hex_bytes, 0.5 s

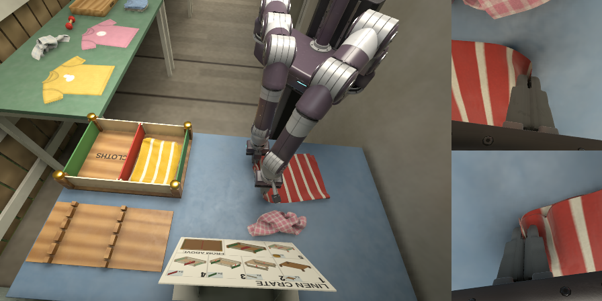R 190 830 506, 7 100 -1, 100 -7 -6, 5. L 204 781 335, 5 100 0, -100 5 6, 3. Base. Camera 1644, 5 83 55, 100 -6 0

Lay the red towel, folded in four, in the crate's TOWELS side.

81B82475870B6C6801FFC800800800800800800FFF800800800
